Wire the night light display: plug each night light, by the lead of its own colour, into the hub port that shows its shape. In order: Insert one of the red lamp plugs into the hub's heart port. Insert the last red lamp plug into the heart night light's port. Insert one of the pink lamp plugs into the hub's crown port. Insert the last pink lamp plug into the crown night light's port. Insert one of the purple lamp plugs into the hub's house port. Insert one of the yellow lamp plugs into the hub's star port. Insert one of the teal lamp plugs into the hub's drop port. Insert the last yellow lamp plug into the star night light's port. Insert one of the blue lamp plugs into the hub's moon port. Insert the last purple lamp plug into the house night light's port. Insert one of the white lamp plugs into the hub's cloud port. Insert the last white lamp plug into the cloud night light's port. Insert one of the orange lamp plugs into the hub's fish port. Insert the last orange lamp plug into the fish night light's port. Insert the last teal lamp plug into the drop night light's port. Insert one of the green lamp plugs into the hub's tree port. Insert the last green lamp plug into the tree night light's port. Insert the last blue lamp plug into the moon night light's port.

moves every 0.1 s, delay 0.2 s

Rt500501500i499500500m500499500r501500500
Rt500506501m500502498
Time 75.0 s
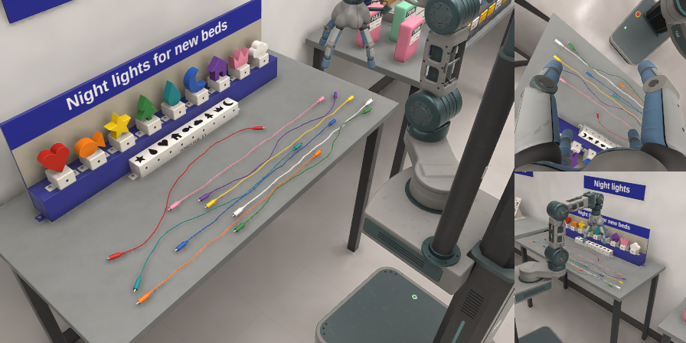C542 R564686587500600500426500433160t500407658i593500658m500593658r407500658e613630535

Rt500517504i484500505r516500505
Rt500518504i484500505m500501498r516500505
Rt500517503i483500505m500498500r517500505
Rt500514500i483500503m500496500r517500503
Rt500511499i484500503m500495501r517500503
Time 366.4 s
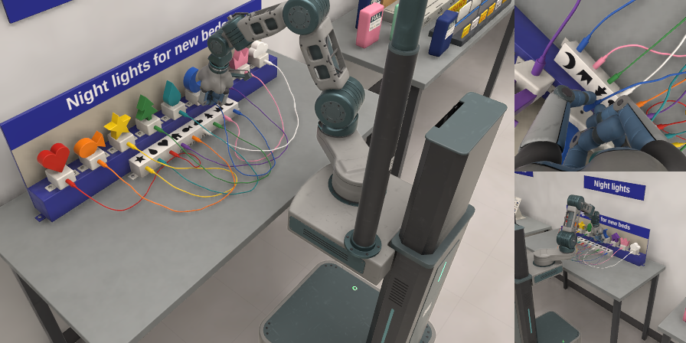C542 R460735594479595521436503423003t500477656i484500628m500499645r522500596e528636550

hold
hold
R499500501500497499500
R497500502501494499500
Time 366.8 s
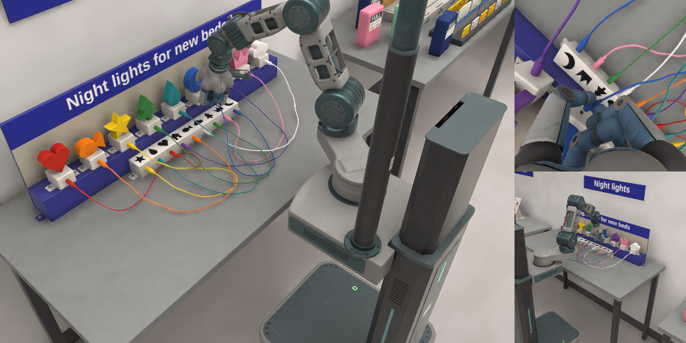C542 R460735594479596520436502423003t500477656i484500628m500499645r522500596e528636551

R496500503501495499500
R496500503
R496500503
R496500503
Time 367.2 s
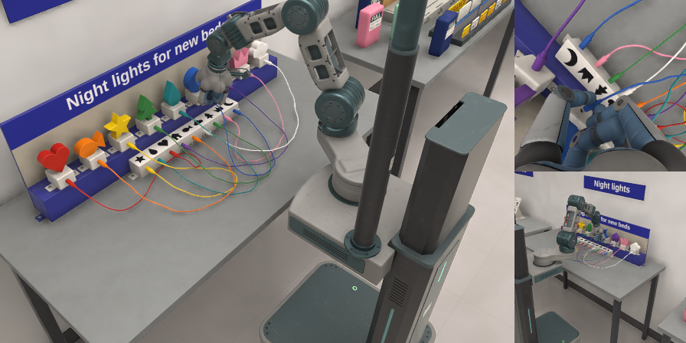C542 R459735595479596520440504420003t500477656i484500628m500499645r522500596e528637551

R497500503
R497500502
hold
R498500501
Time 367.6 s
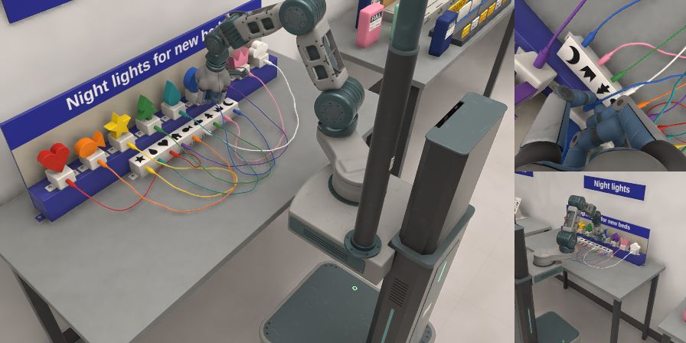C542 R458735596479596520441504420003t500477656i484500628m500499645r522500596e526637552

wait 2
R497500502
R496500503
R496500503
R496499503
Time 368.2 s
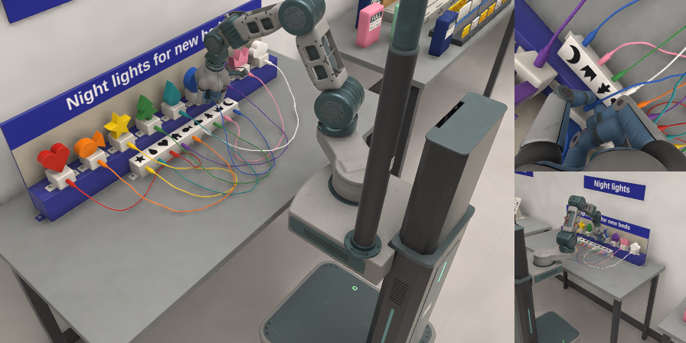C542 R457735596479596520440504420003t500477656i484500628m500499645r522500596e526638552

R497499503
R497500503
hold
hold
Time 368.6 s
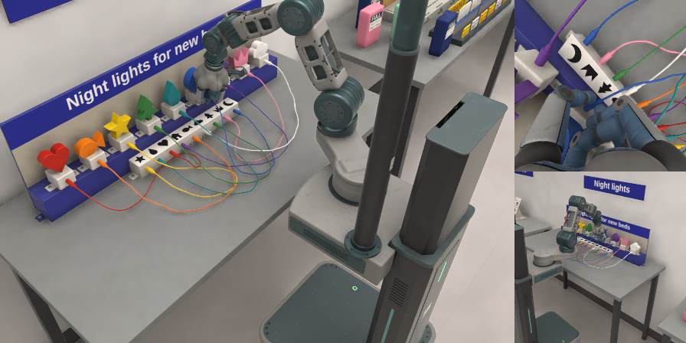C542 R457735597480596520440504420003t500477656i484500628m500499645r522500596e525638553

R498500501
R500499499e505501501
hold
hold
hold
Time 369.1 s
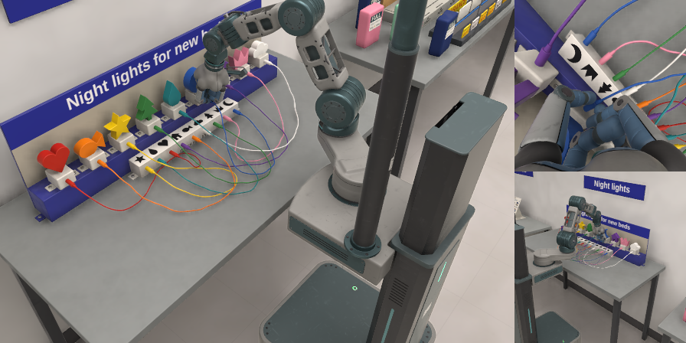C542 R457735597479596520440504420003t500477656i484500628m500499645r522500596e526638553

Rt500488499
Rt500491497
Rt500491496m500489490
Rt500488500
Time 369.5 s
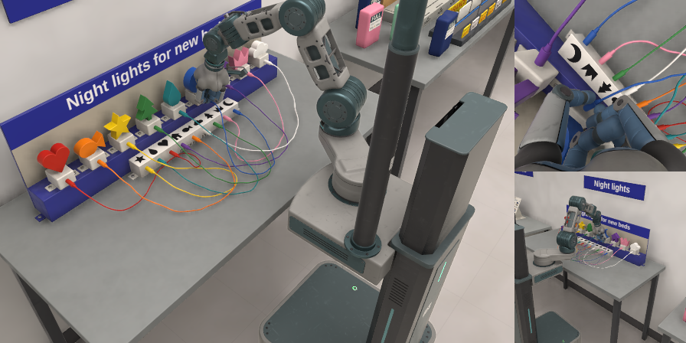C542 R457735596479596520441504420006t500473655i484500627m500498644r522500596e526638553

Rt500492503
Rt500495504
hold
hold
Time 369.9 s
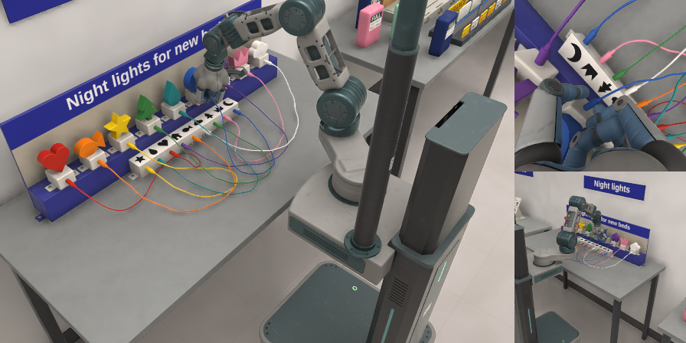C542 R457735596479596520441504420018t500461655i484500627m500497644r522500596e526638553

Rt500500501
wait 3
R502497497499500500500
R504492493499500499500
R509485486499501498500
R514480479498501498500
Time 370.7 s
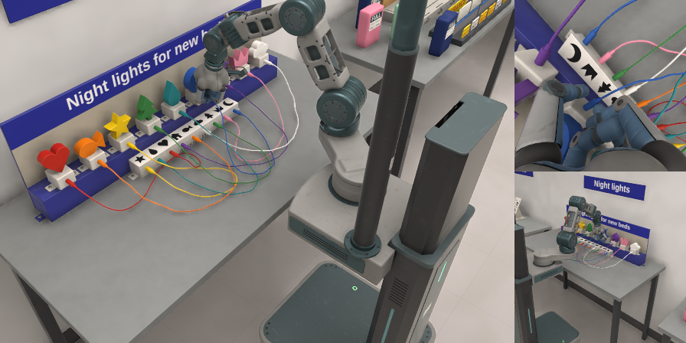C542 R457734596479596519441503420018t500461658i484500627m500497644r522500596e527638553

R521478472497501497500
R527477469496502496500
R529477467496502495500
R531478466495502495500
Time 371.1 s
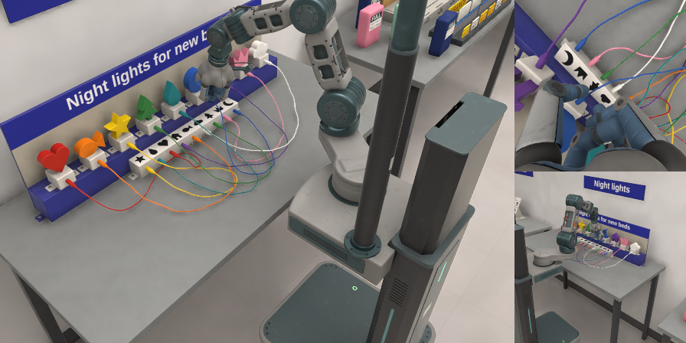C542 R463727587482597517440503420017t500461658i484500627m500497644r522500596e534634547

R532479466495501495500
R532479466496501495500
R532479466496501495500
R532479466495502495500
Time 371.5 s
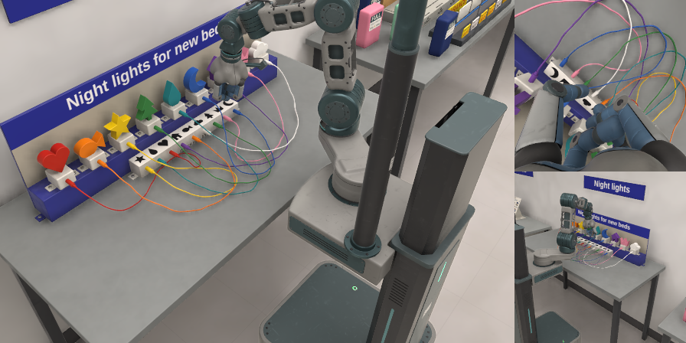C542 R476717573488599512438502422017t500461658i484500627m500497644r522500596e548630541

R532480467495502495500
R531480467495501496500
R528481469496501496500
R526484473496501496500
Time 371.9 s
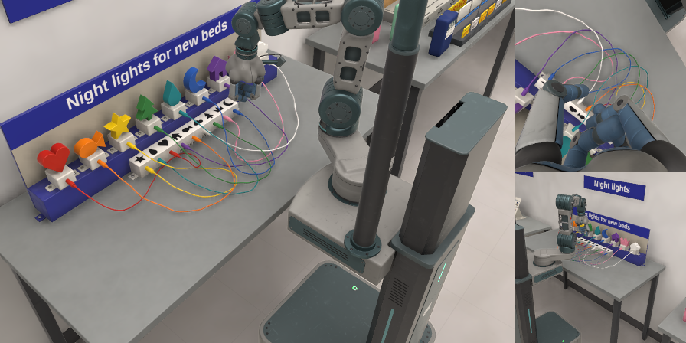C542 R489708558494600506436501424017t500461658i484500627m500497644r522500596e562630536

R521487479496501496500
R516489484
R510493489498500498500
R506496492
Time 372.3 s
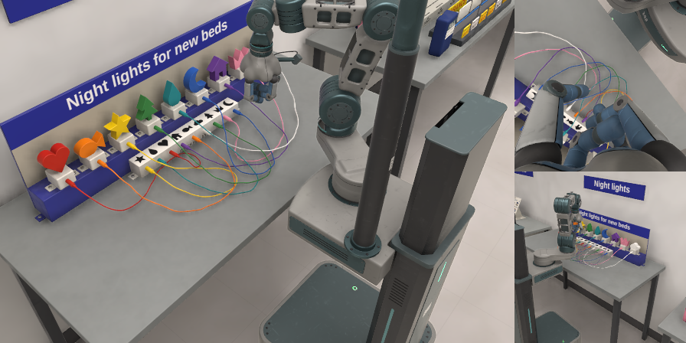C542 R500701546498600501434500425017t500461658i484500627m500497644r522500596e573632535

hold
hold
hold
Rt500503500i519500518m500511505r489500530
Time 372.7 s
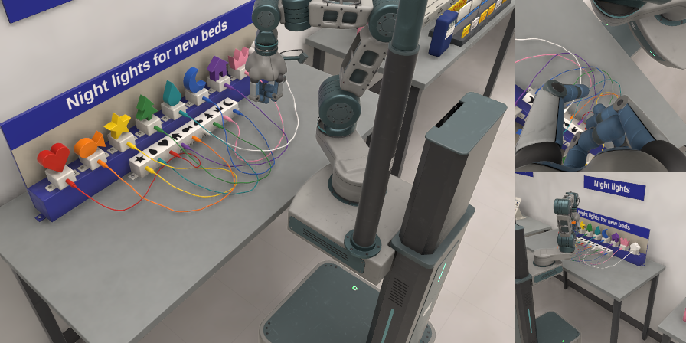C542 R503699542499600500434500425017t500461658i484500627m500497644r522500596e575633535

Rt500491500i564500531m500547514r441500560
Rt500481500i568500528m500556514r422500560
Rt500469501i567500519m500555507r413500552
Rt500467500i549500505m500547503r432500517
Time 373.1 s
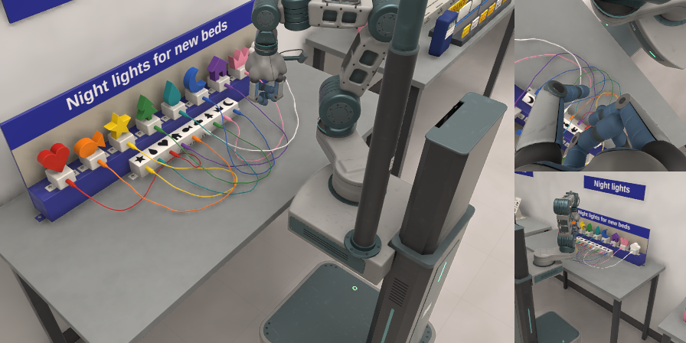C542 R503699542500600500434500425032t500461658i497500640m500512651r519500606e575633535

Rt500463500i549500501m500546499r445500502
Rt500474499
hold
Ri508500498r492500498
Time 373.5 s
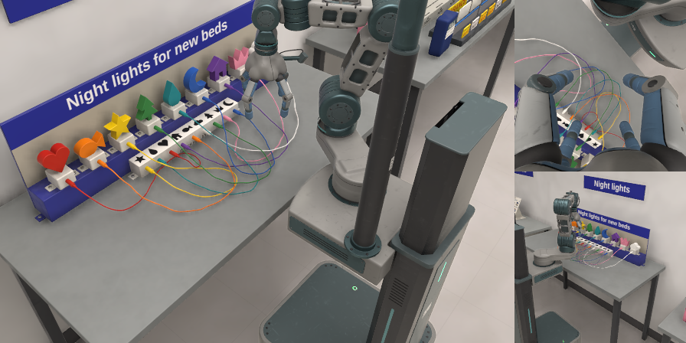C542 R503699542500600500434500425133t500422659i571500660m500574660r428500660e575633535

hold
Rt500499500
hold
Rm500501500
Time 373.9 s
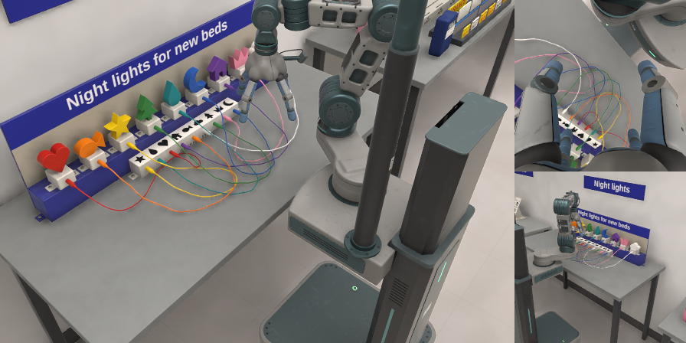C542 R503699542500600500434500425160t500407658i593500658m500593658r407500658e575633535

hold
hold
hold
hold
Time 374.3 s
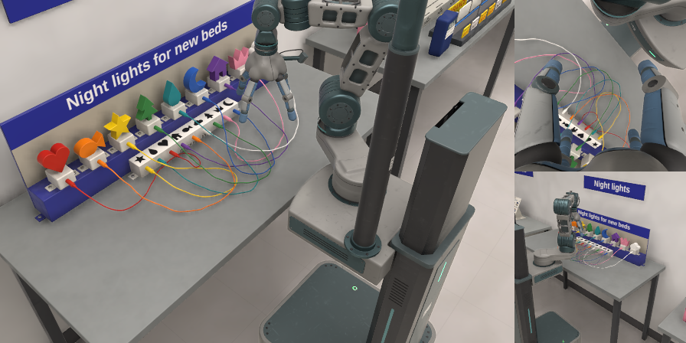C542 R503699542500600500434500425160t500406658i593500658m500594658r406500658e575633535

hold
hold
hold
hold
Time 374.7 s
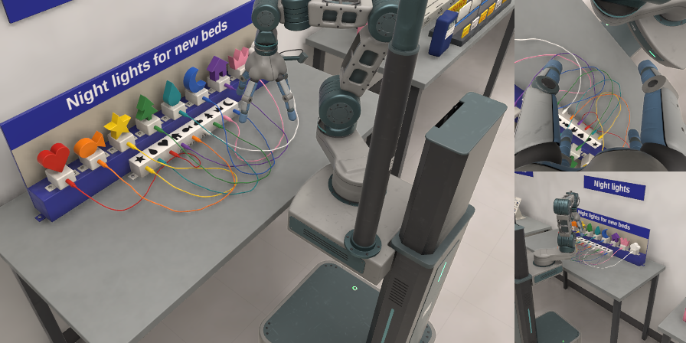C542 R503699542500600500434500425160t500406658i594500658m500594658r406500658e575633535

done
